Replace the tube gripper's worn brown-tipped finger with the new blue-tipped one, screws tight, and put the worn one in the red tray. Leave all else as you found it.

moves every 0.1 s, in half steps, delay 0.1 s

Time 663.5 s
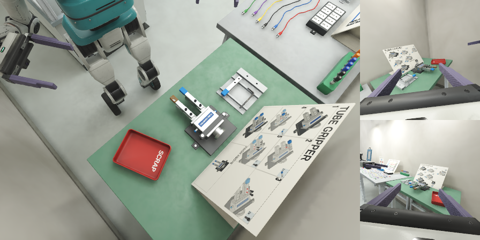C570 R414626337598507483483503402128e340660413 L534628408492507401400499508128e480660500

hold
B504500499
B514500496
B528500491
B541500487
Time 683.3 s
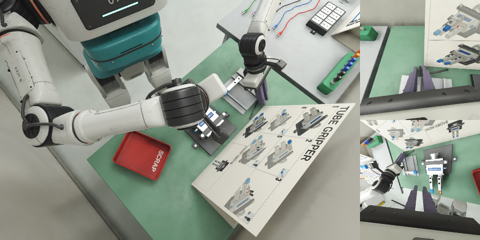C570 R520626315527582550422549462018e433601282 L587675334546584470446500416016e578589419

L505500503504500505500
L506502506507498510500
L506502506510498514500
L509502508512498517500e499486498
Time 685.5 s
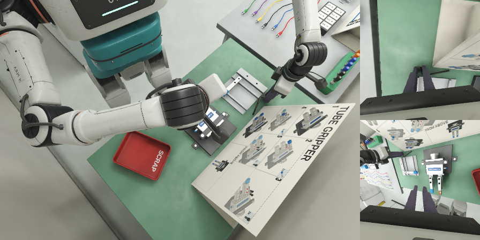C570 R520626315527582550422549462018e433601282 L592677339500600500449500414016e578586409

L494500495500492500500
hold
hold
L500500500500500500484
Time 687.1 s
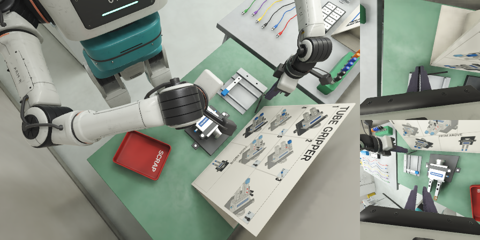C570 R521627314530582549444556439018e432602282 L591670338500600500454500411004e578584410

R503500497477450465500 L491450497499496502500e497478509
R503500495475450468500 L452474486488478514500e499494523
R505502494475450468500 L410498473477460526500
R505502496475448468500 L391504471475452533500
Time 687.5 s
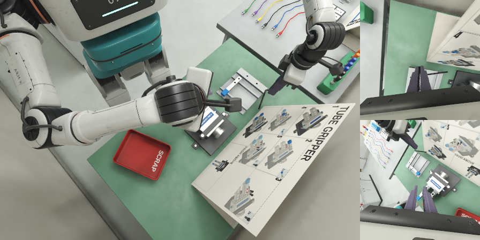C570 R522627313533583546487552415018e431603282 L586661337496600495461494408004e578580413

R505502496474448468500 L388496469476450537500
R505500494474450468500 L388488469477452541500
R505500494474450468500 L391480471478454544500
R505502494472450469500 L392472475481456548500
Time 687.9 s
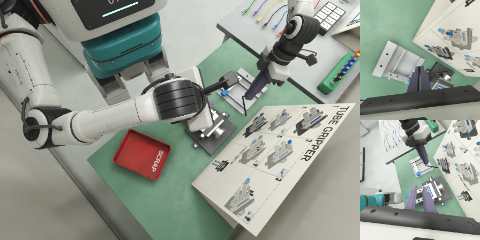C570 R523627312536583543533532411018e431604282 L562660330477593472500472404004e577585423

R505502496472450469500 L395466478484458551500e493512538
R503500497472448471500 L398458481487460554500e492510536
R503500495472448471500 L403452484488462556500e491512538
R505500494470450471500 L407448491490464557500
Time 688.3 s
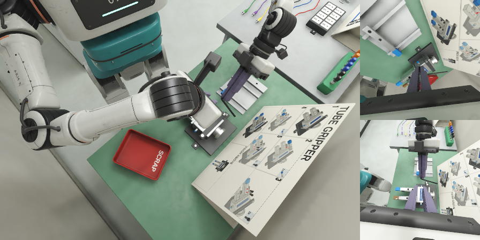C570 R524627311539583540569502428018e430605281 L539652325458576451542469415004e576588431

R505500496470450471500 L417444494494470554500
R503500497471450473500 L449464497496482535500
R503502495469450474500 L483488499
R505502494469450474500
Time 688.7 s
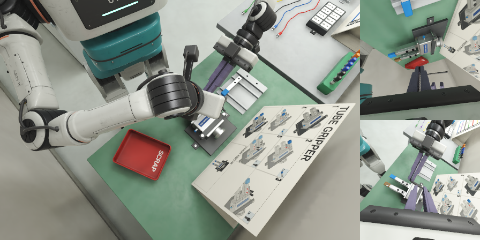C570 R525627310542583537588472462018e429605281 L523642324446556437568485428004e574590438

R505500494469448474500
R503498495467448475500
R503498495467450475500
R505500494467450475500
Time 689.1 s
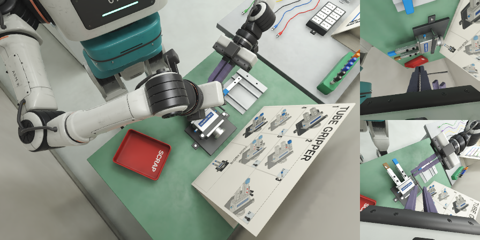C570 R525627309545583534586450507018e428605280 L522642323446555437568485428004e574590438

R505500494465450475500
R503500495466450477500
R503498495468454478500
R501498498479472487500
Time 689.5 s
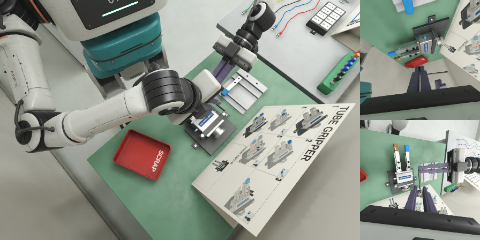C570 R526627308548582531565443550018e427605280 L522642324446555437568485428004e574590438

R499500498493490496500
R500500500
hold
hold
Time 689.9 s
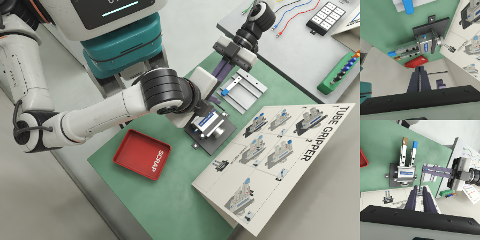C570 R526627308549582529554445563018e426605280 L522642323446555437568485428004e574590438

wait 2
R511518507e511514507
R521534513
R522534512
R517526509
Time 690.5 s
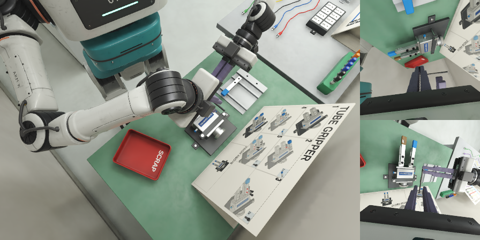C570 R529631309549582529554445563018e428608281 L522642324446555437568485428004e574590438

R513522509
R511518507
R507510504
hold
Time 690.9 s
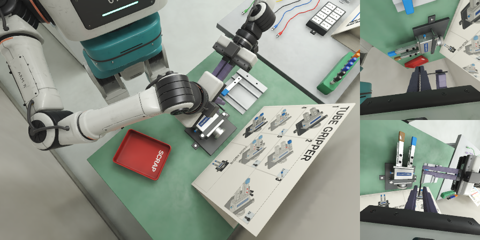C570 R532636311549582529554445563018e430610282 L522642324446555437568485428004e574590438

hold
R498500501500500500482
hold
hold
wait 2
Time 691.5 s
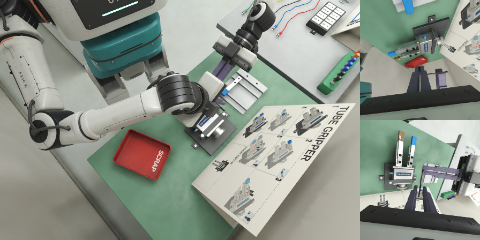C570 R532636311549582529554445563012e430610283 L522642324446555437568485428004e574590438

hold
hold
hold
L500500500500500500520
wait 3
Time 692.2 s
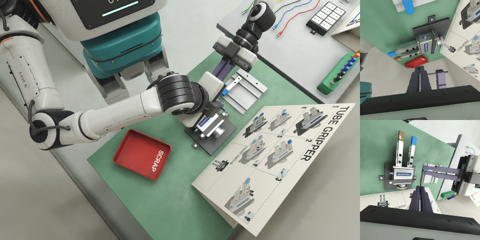C570 R532636311549582529554445563004e430610282 L522642324446555437568485428015e574590438

hold
hold
L507494508
L517482520
L526474530
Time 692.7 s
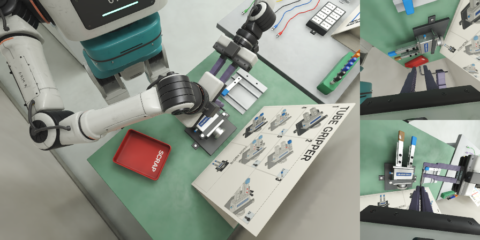C570 R532636311549582529554445563004e430610282 L523642324446556437568485428024e574590439

L526470532
R492502494499516502500 L523482527493508490500
R474506485499544509500 L514502517478524469500
R461508481497564511500 L507514510470534457500
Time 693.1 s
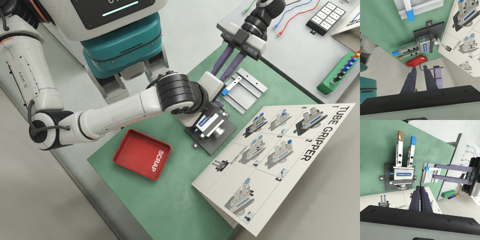C570 R531637311550582527558445561004e429610282 L528637331446556437566481427024e570592448

R457510484496570514500 L504518507469536453500
R457510488498570515500e504490499 L506518506469536453500
R456510493500570515500e516494505 L509516508469536453500
R457510496502570514500 L507516508471538452500
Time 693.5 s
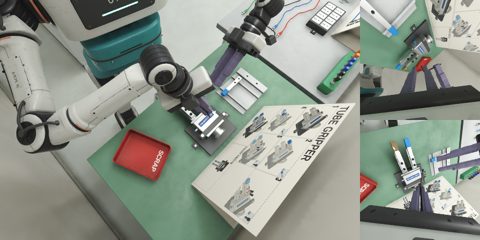C570 R522639307548588499585453525004e426608280 L530640332449559437533446422024e569592449

R458510500504570513500 L507518508471538452500
R460510506508570512500e530468508 L507518508471540452500
R461510508508572512500e528440504 L507516508473540454500
R462510512510572512500e524430503 L507516508473540454500
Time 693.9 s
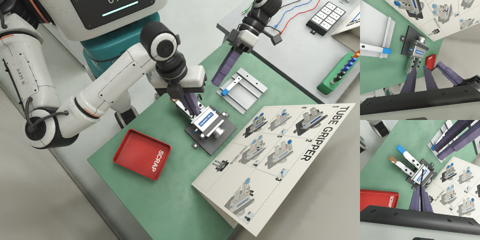C570 R512641307531592478588463469004e433600282 L531644335453563438481425437024e568593451

R463510516512570511500e523434508 L507516510473540454500
R466510519513570509500e522436512 L507516510473542454500
R471510521514572506500e516438512 L507518508475542453500
R476510524514570504500e512446511 L507518508475542453500
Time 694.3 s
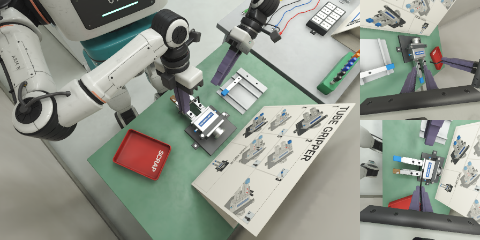C570 R505643310513596474566472430004e436590283 L533647336457566439444427461024e568593452

R479510527513570502500e511476509 L507516508476544455500
R482510529515570500500e509484508 L507514510476544455500
R485512527514570498500e504484505 L507516510478544455500
R492510528514570498500e503492503 L507516508478544455500
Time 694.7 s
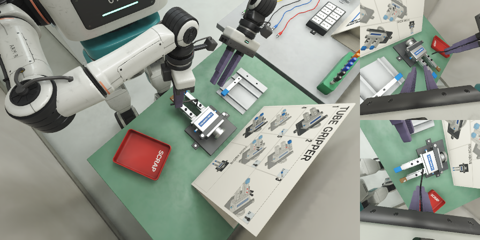C570 R500646316499598481520482404004e439582286 L534651338460570440414449497024e567593453

R497512530513570496500e502510499 L507516508478546455500
R501512529513570494500 L507516510480546456500
R504512526512570490500 L505516511480546456500
R507514523510566491500 L504512507485536465500
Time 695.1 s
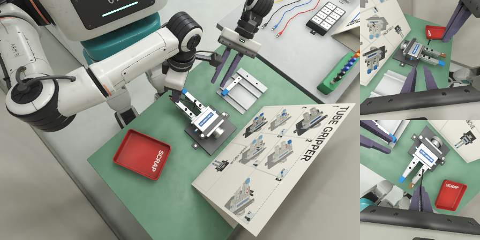C570 R499648322495600493467492406004e440583286 L536654340465573441408483535024e566594454

R510516518508556491500 L503506503
R507522510505540494500 L502502499499504496500
R504528505501520498500 L500500500500500500500
R501526502 L500500500
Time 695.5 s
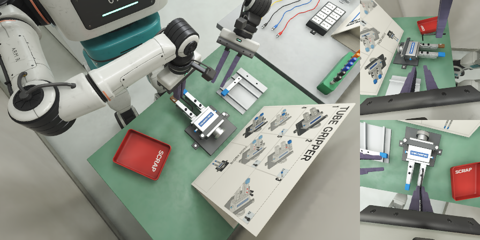C570 R501652326499600500431500427004e438586285 L536656341467574442413500550024e566594454

hold
R500502500500500500500
hold
hold
hold
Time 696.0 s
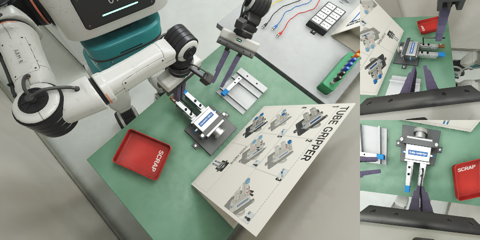C570 R501655327500600500429500429004e439588285 L536656341467574442413500550024e566594455

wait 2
R500504500499500498500
R500510500
R500510500
R500508500
R500506500
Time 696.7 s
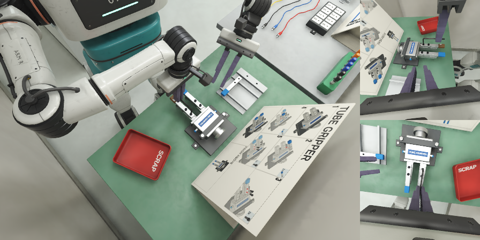C570 R501657327500600500429500429004e438588285 L536656341467574442413500550024e566594454

R500504500
hold
hold
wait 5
R494500494500484500500
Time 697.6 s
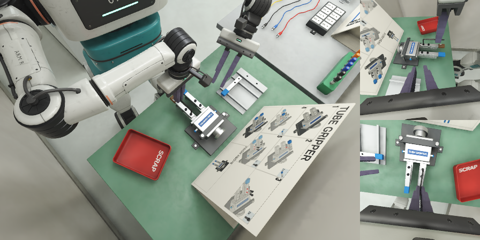C570 R501658327500600500429500429004e438589284 L536656341467574442413500550024e566594454

R489502485500468500500
R486502483499462498500
R488500481498462501500
R490500480498462501500
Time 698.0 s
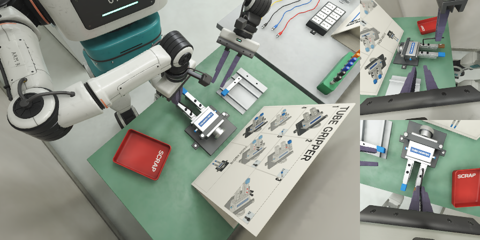C570 R499658324501600500444501417004e435589283 L536656341467574442413500550024e566594455

R492500480500462500500
R494500479500462500500
R494500479498464501500
R495500478498464501500
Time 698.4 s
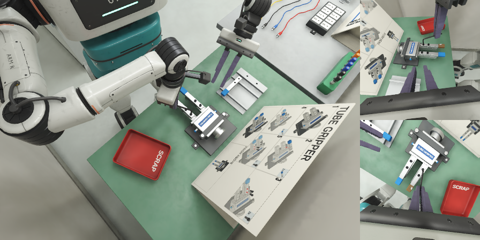C570 R497658320501600500471501404004e432589281 L536656341467574442413500550024e566594455

R497500478500462500500
R499500477500462500500
R500500479498466501500
R500500487498480499500
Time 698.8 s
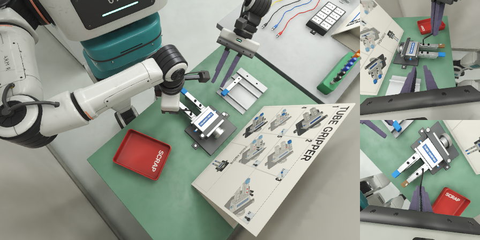C570 R496658315501600501499501400004e429590279 L536656341467574442413500550024e566594455

hold
hold
R500500508500516500500
R501498516500530500500
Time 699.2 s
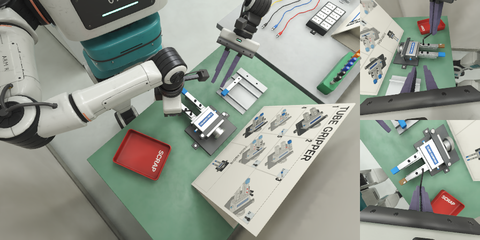C570 R496658313501600500509500400004e428590279 L536656341467574442413500550024e566594455

R500490513500522500500
R500482508500512500500
R496486522500526500500
R493496540501548502500
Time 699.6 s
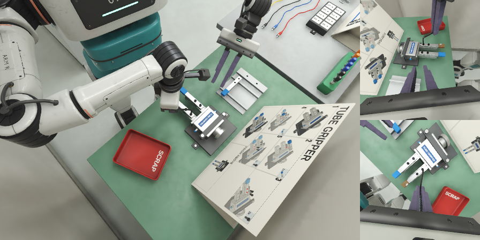C570 R496656316501600500493500400004e429588280 L536656341467574442413500550024e566594454

R495500545500558500500
R499502544500560500500
R501502544502560499500
R504500541502556499500
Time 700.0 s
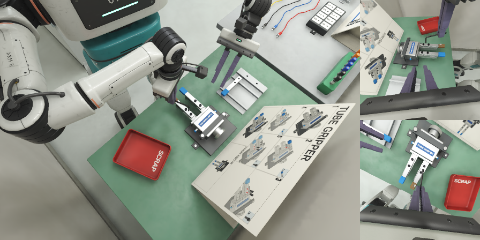C570 R495655325501600499454500411004e433588282 L536656341467574442413500550024e566594454

R503500524500534500500
R502500508
hold
R500500500
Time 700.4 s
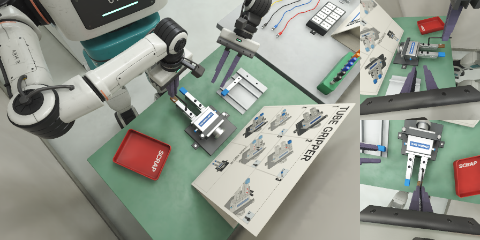C570 R496655331501600499432500427004e437587284 L537656341467574442413500550024e566594454

hold
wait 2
R500504500
R500508500
R500508500
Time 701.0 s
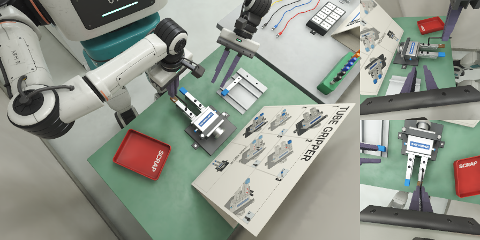C570 R496656331501600499432500426004e437588284 L536656341467574442413500550024e566594454

R500506500
R500506500
R500506500
hold
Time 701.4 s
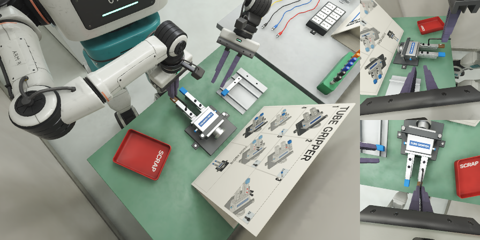C570 R496657331501600499432500426004e437588284 L536656341467574442413500550024e566594455

hold
R500500500
hold
hold
hold
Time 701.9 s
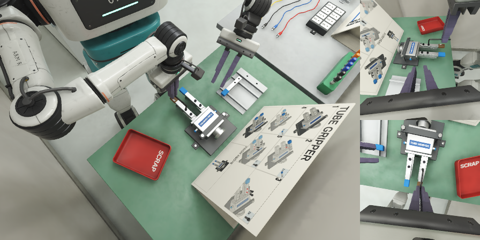C570 R496658331501600499432500426004e437589284 L537656341467574442413500550024e566594455

hold
R494500494500484500500
R489500485500468500500
R488500481500462500500
R490500480500462500500
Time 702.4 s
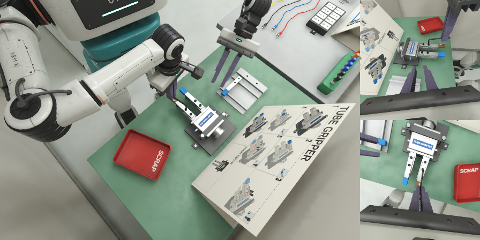C570 R494658329501600500445500417004e435589283 L536656341467574442413500550024e566594455

R490500480498464501500
R492500480498464501500
R494500479498462501500
R495500478500462500500
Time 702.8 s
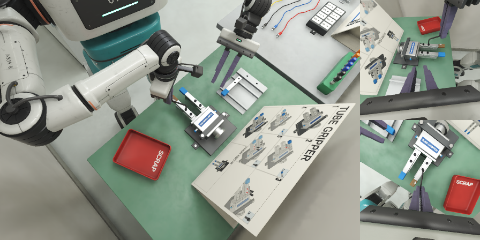C570 R492658324501600500471500404004e431589280 L537656341467574442413500550024e566594455

R497500478500464500500
R497500478500464500500
R499500477498462501500
R500500479498464501500
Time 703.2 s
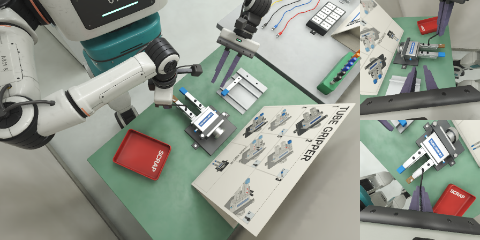C570 R491658320501600501499501400004e427590279 L537656341467574442413500550024e566594455

R500500487498478499500
hold
R500500500500500500500
hold
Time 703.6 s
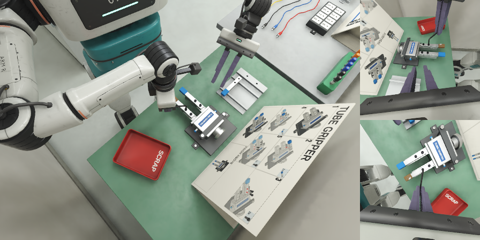C570 R491658317501600500513500401004e426590278 L537656341467574442413500550024e566594455

R501500502500504500500 L498498499499504496489
R500500508500516500500 L489490491497528476500
R498498515500528500500 L478482484493552456500
R500490513500522500500 L475480478491562449500
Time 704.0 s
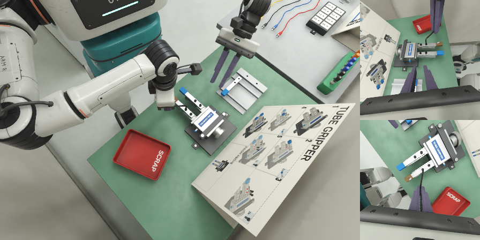C570 R491658319501600500504500400004e427590279 L535655340468577445422512562024e568593452

R499478504 L473480479492566448500
R500462500 L473482481493568450500
R498454492502498499500 L473486481494570454500e522460422
R484472461501496491500 L475490480497572455500e520458416
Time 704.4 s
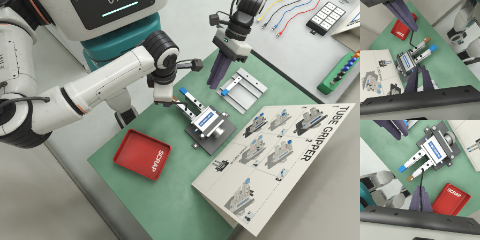C570 R491652319501600500498500400004e427587279 L529651336474585455472538588013e574589438

R469494426504492484500 L477492478497572457500e514462414
R457504413506490479500 L471496480498574461500e508468416
R449504415506490479500 L473496481499574463500e499464415
R444500421502490480500 L475498480502576464500
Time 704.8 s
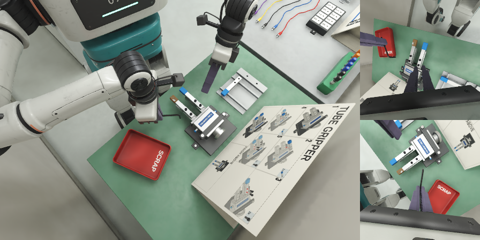C570 R484650304514599504504503400004e409588274 L523649331480592466536539585013e577581419

R437500425502490480500 L475502480503578468500
R432498429503492482500 L473504479504578472500
R428498434503492482500e375504530 L473506481506578471500
R424496437501492483500e383502540 L475510480506580473500
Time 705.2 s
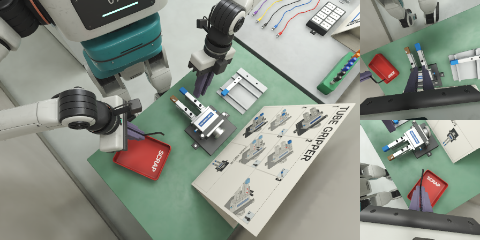C570 R470650288528596508512504401004e380593275 L517650327487597479584522549013e575575400

R421492440501492483500 L475512480508580477500
R418492445502492485500 L473514481511582480500
R417492448502492485500 L473516481511582482500e465496425
R416492450502494485500 L475520480512582486500e462498430
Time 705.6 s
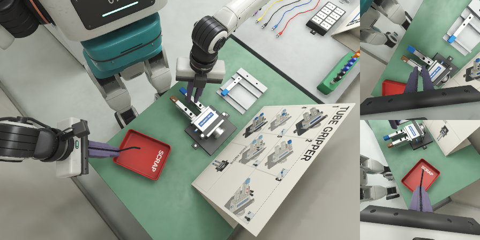C570 R452648275540591511518503402004e355594285 L512652322495599491599504490013e569572382

R413492454502494485500 L478522482513576488500
R412490458500494485500 L486530488508548493500
R411490460500494487500 L494534495
R411488460500494487500 L501522502
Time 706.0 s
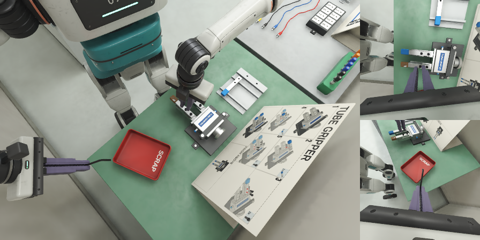C570 R432646265550586513523502403004e339593299 L508658319500600501585500448013e562574369

R416490465500494487500 L501508502
R446494481
hold
R500502500 L502500499
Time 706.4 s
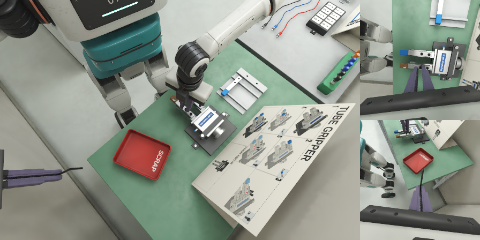C570 R418644259556582515526500403004e333591307 L508660320500600500586500448013e562575368

R502500499
hold
hold
hold
L500510500500504500500
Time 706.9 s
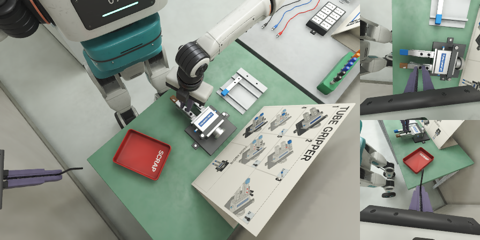C570 R418644259555582515526500403004e333591307 L508660319500600500586500448013e562575368

L499520498500506500500
L499520498
L500514500
L500508500
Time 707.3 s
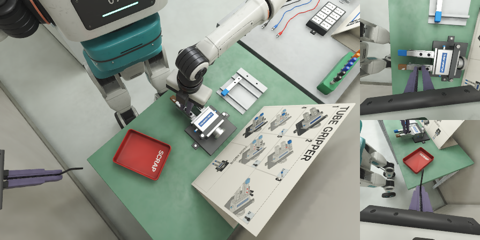C570 R418644259555582515526500403004e333591307 L508664319500600500584500446013e562577367

hold
hold
L500500500500500500487
hold
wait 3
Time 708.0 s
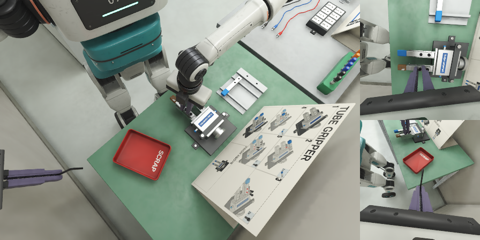C570 R418644259555582515526500403004e333591307 L508664319500600500584500446010e562578367

hold
L500500500500492500500
L500500500500456500500
L500500500498416501500e498490501
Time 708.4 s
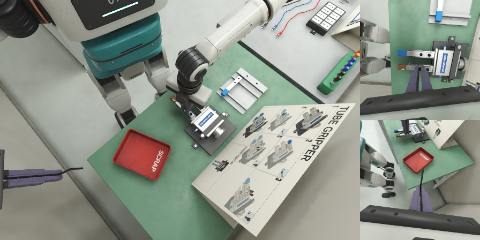C570 R418644259555582515526500403004e333591307 L508664319500600500586500448008e562578367

L500500500500398500500
L500500500500394500500
L500500500500394500500e495492497
L498500501500394500500
